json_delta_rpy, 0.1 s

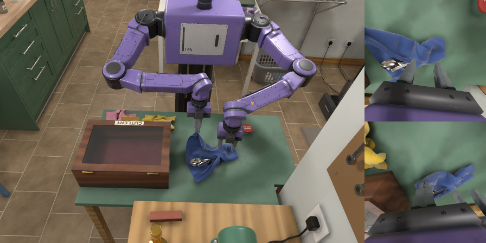R 426 -18 102, 25 0 -97, 0 100 0, 2. L 502 102 81, 0 0 -100, 11 99 0, 46. Base. Camera 1150 -117 931, -68 3 -73, 0 100 4

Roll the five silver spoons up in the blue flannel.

{"right": {"grip": 0.00}, "left": {"position": {"x": -0.3, "y": -0.7, "z": -6.3}, "rotation": {"roll": 0.0, "pitch": 0.0, "yaw": 0.2}}}
